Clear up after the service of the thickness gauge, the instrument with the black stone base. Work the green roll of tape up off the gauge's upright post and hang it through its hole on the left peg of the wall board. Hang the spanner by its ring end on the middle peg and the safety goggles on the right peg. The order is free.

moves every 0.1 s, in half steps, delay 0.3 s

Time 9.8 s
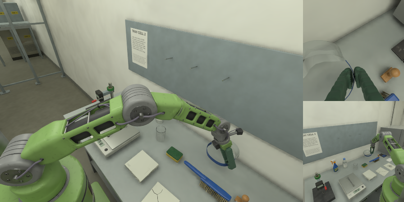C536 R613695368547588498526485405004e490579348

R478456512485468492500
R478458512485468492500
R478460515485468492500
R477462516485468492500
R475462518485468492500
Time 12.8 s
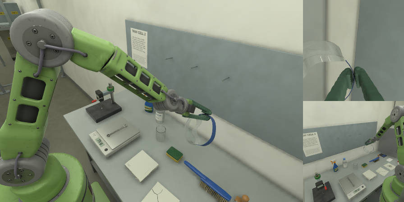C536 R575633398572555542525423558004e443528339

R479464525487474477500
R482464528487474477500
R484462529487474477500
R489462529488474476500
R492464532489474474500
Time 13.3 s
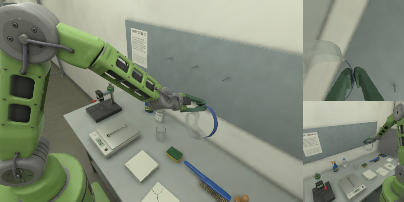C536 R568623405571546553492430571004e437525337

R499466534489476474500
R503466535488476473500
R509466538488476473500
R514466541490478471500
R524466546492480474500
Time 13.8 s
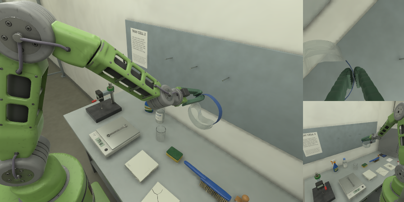C536 R566613413567537565460444573004e436525336

R533470549496484479500
R531478539498492486500
R523486525
R511492512501500499500
hold
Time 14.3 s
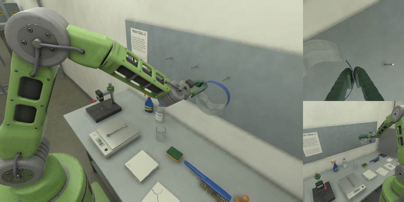C536 R571604425561528574435463567004e443528339

R501498499501500499500
hold
R499498499499500499500
hold
R501500501
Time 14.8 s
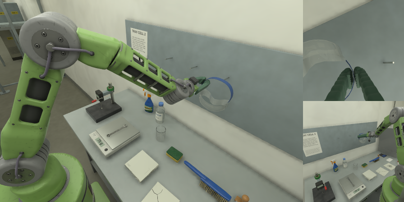C536 R574602429561526575434465566004e446530340

R505500506
R514502512
R525502521
R532504528500498497500
R534502534
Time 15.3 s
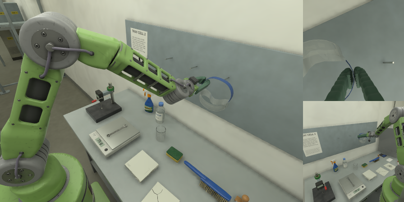C536 R575602429561526575433465566004e446530341

R534502534
R534506531499500499500
R530514526499498499500
R521518519
R508518509
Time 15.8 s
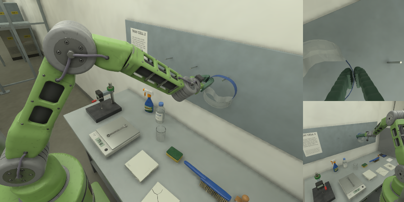C536 R583602437560526576432466565004e454535345

R501510501
hold
R500502500500500500500
hold
hold
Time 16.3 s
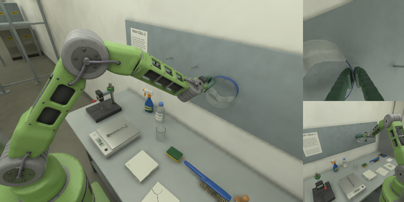C536 R588606441559526576431467565004e459540348

R500502500500500500526
hold
hold
hold
hold
hold
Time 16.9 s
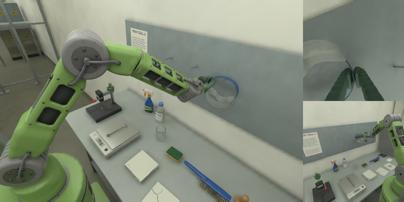C536 R588606441559526576431467565004e459540348

hold
hold
hold
hold
hold
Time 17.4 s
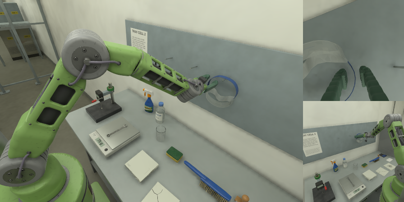C536 R588607441559526576431467565032e459540348

hold
hold
R493496490
R484492480
R469484461
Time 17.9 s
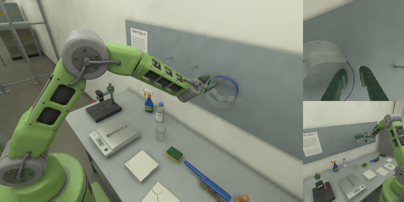C536 R588607441559526576431467565032e459540348

R455480444
R441476432500502503500
R430474431501506507500
R415476451504510516500
R404482480506512524500
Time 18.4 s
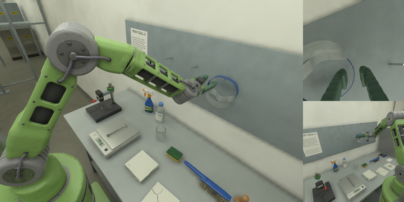C536 R581604433560525576431467565032e453534343

R408492513510514529500
R417498534513514532500
R422502549515512533500
R423502553515512533540
R423500553515512533540
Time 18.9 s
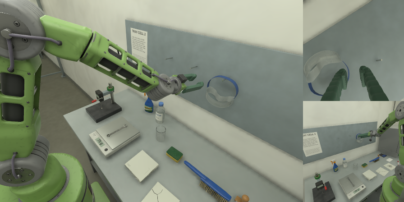C536 R561598423563529572442456569032e430522336

R421500553515512533540
R421502553515512533540
R422504554516512532540
R422504554516512532540
R422506554515512533540
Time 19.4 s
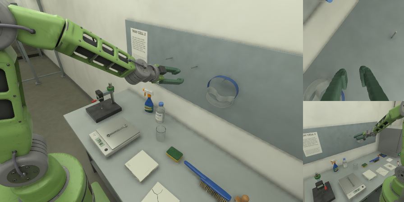C536 R538598437562539568471430566033e415519335

R422506554513512532536
R419512554513512532500
R418516556512512533500
R419518554512514533500
R418520556512514533500
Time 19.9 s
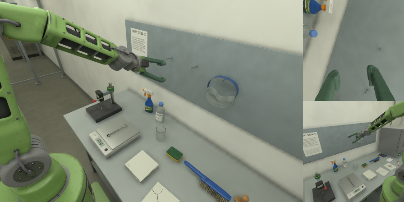C536 R517598451558547566502418557074e408518334

R418522556509516533500
R419522554509516533500
R421524553509516533500
R422522551507516534500
R422524551506518533500
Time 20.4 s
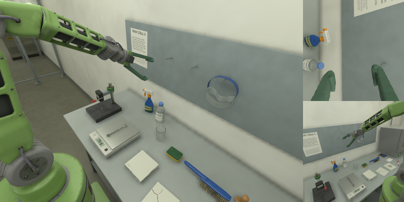C536 R496601466552557564535418545092e406518337

R424524550505520531500
R426524550505520531500
R428526549502520531500
R429528547502520531500
R429528547501522530500
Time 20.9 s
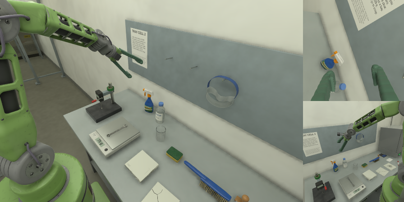C536 R475607480545567559565430530092e406519346

R431528546501524527500
R431530546501524527500
R431532546501524527500
R432530545499526528500
R432532545498526527500
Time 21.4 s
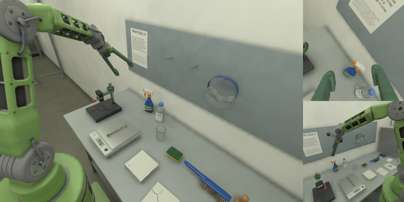C536 R455615493537578550586451512092e405523360

R434532546498526524500
R434532546498528524500
R435534545498528524500
R438538545499528523500
R441544545498528521500
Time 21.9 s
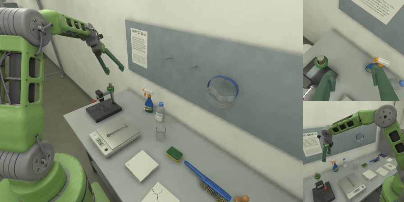C536 R436623505529587540596473489092e403532378

R445548544497530523500
R451560544495530521500
R456570544495526518500
R469576540495520513500
R484572532497514508500
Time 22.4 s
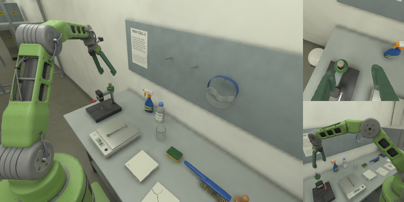C536 R421633516521593531593491465092e400546397

R494554520498506504500
R500534508500502503500
R501514504
R501504501
hold
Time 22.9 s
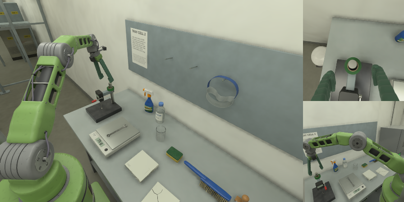C536 R413653526514597522585499447092e399565412

hold
R503508503
R507520507
R508538512
R510552513
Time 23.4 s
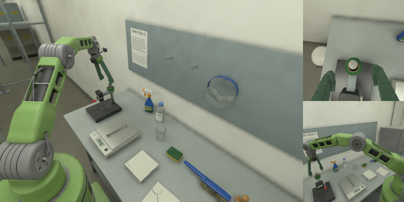C536 R412655527514597522585500447092e399565412

R510560513
R508560514
R508558514
R510556513
R507544510
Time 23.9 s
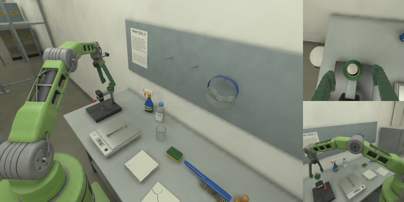C536 R415666529514597522585500447092e401572416

R503528506
R500512503
hold
hold
R500498500500500500460
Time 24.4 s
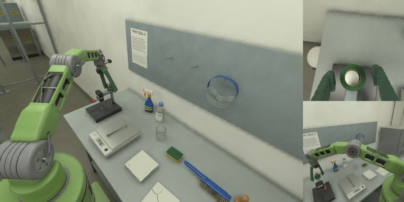C536 R416678532514597522585500447092e401579420

R500500500500500500460
R500500500500500500460
R500500500
R500500500500500500460
R500500500500500500460
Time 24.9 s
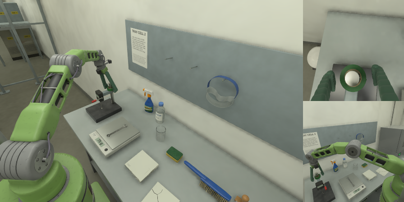C536 R417679533514597522585500447090e402579420

R500500500500500500460
R500500500500500500460
R500500500500500500490
R500500500500500500490
R500500500500500500490
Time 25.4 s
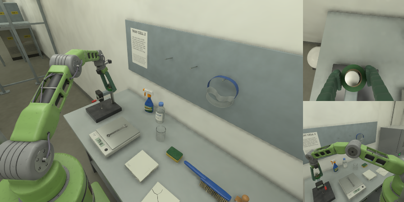C536 R417679533514597522585500447060e402579420

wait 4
R501488501
R501474501
R501454501
R501442501
R500438500
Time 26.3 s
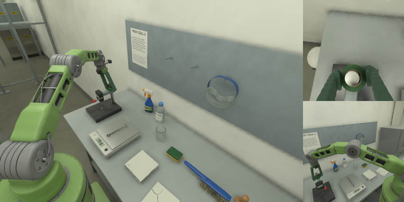C536 R417679533514597522585500447059e402579420

R500436500
R500428500500500500500
R503418497506498500500
R517410489513496502500
R536404477523494503500
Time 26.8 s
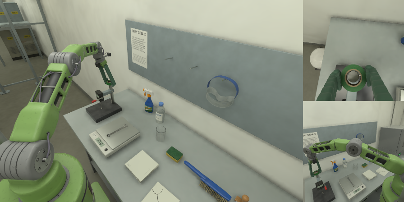C536 R417663533514596523585500447059e402576418

R558416465528494504500
R573434455530496502500
R582448453530500499500
R586454449530502497500
R588456447533504494500
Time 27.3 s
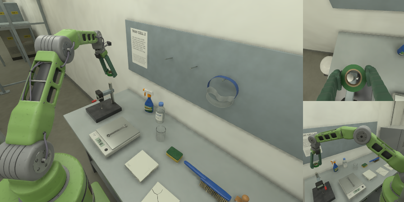C536 R424640529511592538587510451059e406552402

R588456447533508491500
R585458450532510487500
R585458453532510484500
R585458453530512482500
R586458452529512481500
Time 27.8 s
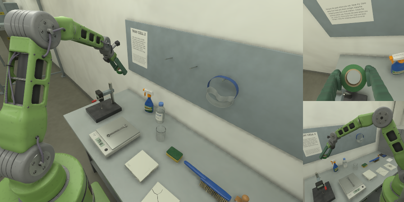C536 R448626515515575565586522454059e411531374

R583460451529514478500
R588462450528516477500
R591462450525518474500
R585462453522518474500
R581462454521520472500
